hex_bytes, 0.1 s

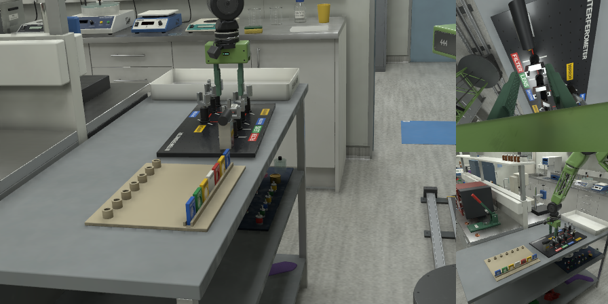R -17 404 1684, 0 100 0, -98 0 18, 48. Base. Camera 546, -2 32 95, 100 6 0

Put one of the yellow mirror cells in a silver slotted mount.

92A7E57D77FE804815C42800800800
